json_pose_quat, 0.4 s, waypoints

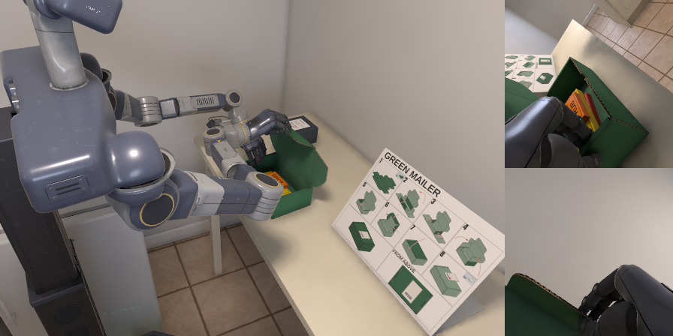R 613 110 262, 84 -9 -54, 53 -5 84, 0, tips 15 40 123, 22 52 125, 3 53 125, -13 54 121, -28 49 109. L 577 227 67, 25 -11 -96, 17 98 -7, 4, tips 15 -35 124, 20 -54 126, 3 -53 125, -12 -52 121, -28 -49 110. Base. Camera -24 -754 881, 42 69 -59, 86 -51 2
{"right": {"position": [0.613, 0.110, 0.262], "rotation": [0.359, 0.650, 0.588, 0.321], "gripper": 0.000, "thumb": [0.015, 0.040, 0.123], "index": [0.022, 0.052, 0.125], "middle": [0.003, 0.053, 0.125], "ring": [-0.013, 0.054, 0.121], "little": [-0.028, 0.049, 0.109]}, "left": {"position": [0.577, 0.227, 0.067], "rotation": [0.130, 0.079, 0.987, -0.045], "gripper": 0.004, "thumb": [0.015, -0.035, 0.124], "index": [0.020, -0.054, 0.126], "middle": [0.003, -0.053, 0.125], "ring": [-0.012, -0.052, 0.121], "little": [-0.028, -0.049, 0.110]}, "base": [0.000, 0.000, 0.000]}

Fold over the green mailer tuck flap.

{"right": {"position": [0.619, 0.111, 0.209], "rotation": [0.415, 0.613, 0.556, 0.377], "thumb": [0.017, 0.058, 0.115], "index": [0.020, 0.041, 0.120], "middle": [0.004, 0.047, 0.122], "ring": [-0.013, 0.052, 0.122], "little": [-0.028, 0.050, 0.109]}, "left": {"position": [0.578, 0.228, 0.063], "rotation": [0.127, 0.079, 0.988, -0.046], "gripper": 0.000, "thumb": [0.012, -0.056, 0.116], "index": [0.020, -0.039, 0.119], "middle": [0.004, -0.048, 0.123], "ring": [-0.012, -0.051, 0.120]}}
